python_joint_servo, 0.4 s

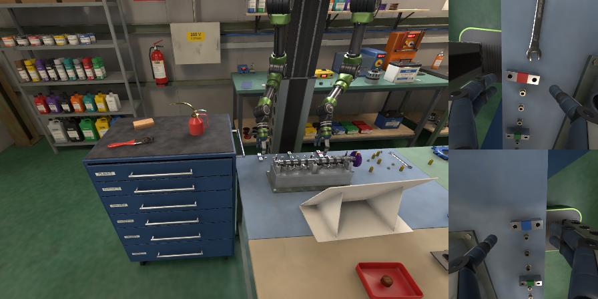R joints 29 -25 91 34 -35 127, 304 -304 72, 0 0 -100, -100 -2 0, 86, tips 0 -52 145, 12 51 147, -12 51 146. L joints -45 -20 86 -42 -43 -109, 297 73 60, 0 0 -100, 100 0 0, 86, tips 0 52 146, 12 -51 147, -12 -51 147. Torso joints 841. Base. Camera 1370 -577 802, -83 4 -56, 6 100 -2
right.servo_j([0.507, -0.435, 1.592, 0.594, -0.612, 2.222])
right.gripper.move(0.086)
right.move_thumb(0.000, -0.052, 0.145)
right.move_index(0.012, 0.051, 0.147)
right.move_middle(-0.012, 0.051, 0.146)
left.servo_j([-0.792, -0.341, 1.493, -0.725, -0.758, -1.908])
left.gripper.move(0.086)
left.move_thumb(0.000, 0.052, 0.146)
left.move_index(0.012, -0.051, 0.147)
left.move_middle(-0.012, -0.051, 0.147)
torso.move(0.841)
base.move(0.000, 0.000, 0.000)

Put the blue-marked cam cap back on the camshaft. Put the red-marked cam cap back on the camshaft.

right.servo_j([0.546, -0.435, 1.552, 0.652, -0.593, 2.133])
right.move_thumb(0.000, -0.053, 0.145)
right.move_middle(-0.012, 0.051, 0.147)
left.servo_j([-0.793, -0.339, 1.487, -0.727, -0.756, -1.904])
left.move_middle(-0.012, -0.052, 0.147)
